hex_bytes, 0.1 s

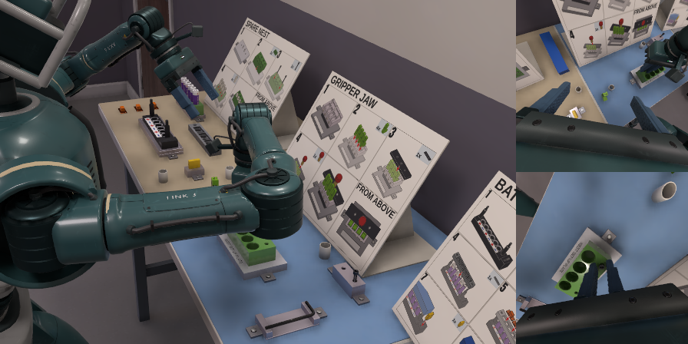R -1 628 1014, 0 100 1, 25 -1 97, 17. L -110 472 1230, 59 79 -18, -29 0 -96, 110. Base. Camera 692, 1 46 89, 100 -3 0

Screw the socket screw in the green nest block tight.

7FF8008007FA812560D8C800800800800800800000800800800
